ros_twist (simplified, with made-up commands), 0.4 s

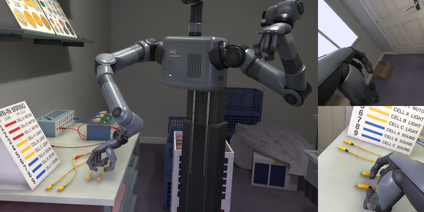R 583 -83 851, 28 17 -95, 39 -92 -5, 11, tips 17 27 107, 26 65 109, 6 44 75, -13 40 67. L 392 441 1298, 20 -2 -98, -97 10 -20, 10, tips 18 -28 107, 26 -65 109, 6 -44 75, -13 -40 67. Base. Camera 1471 770 1307, -82 -55 -16, -56 82 4

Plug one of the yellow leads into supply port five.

right_twist: {linear: {x: 0.000, y: 0.001, z: -0.007}, angular: {x: 0.00, y: 0.00, z: 0.00}}
right_gripper: {position: 0.010}
right_thumb: {thumb_x: 0.000, thumb_y: 0.000, thumb_z: 0.000}
right_index: {index_x: 0.000, index_y: 0.000, index_z: 0.000}
right_middle: {middle_x: 0.000, middle_y: 0.000, middle_z: 0.000}
right_ring: {ring_x: 0.000, ring_y: 0.000, ring_z: 0.000}
left_twist: {linear: {x: 0.000, y: 0.000, z: 0.000}, angular: {x: 0.00, y: 0.00, z: 0.00}}
left_gripper: {position: 0.010}
left_thumb: {thumb_x: 0.000, thumb_y: 0.000, thumb_z: 0.000}
left_index: {index_x: 0.000, index_y: 0.000, index_z: 0.000}
left_middle: {middle_x: 0.000, middle_y: 0.000, middle_z: 0.000}
left_ring: {ring_x: 0.000, ring_y: 0.000, ring_z: 0.000}
cmd_vel: {linear: {x: 0.000, y: 0.000}, angular: {z: 0.000}}
